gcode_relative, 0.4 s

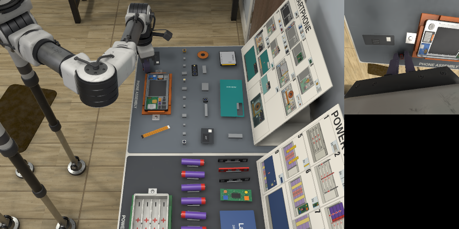R 579 105 13, 0 -1 -100, 30 -95 0, 16. Base. Camera 705 -830 936, -3 61 -79, 100 0 -4

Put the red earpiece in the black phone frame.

G91 G1 X-0.1 Y-0.1 Z-0.4 A0.0 B0.0 C0.0 S6.9
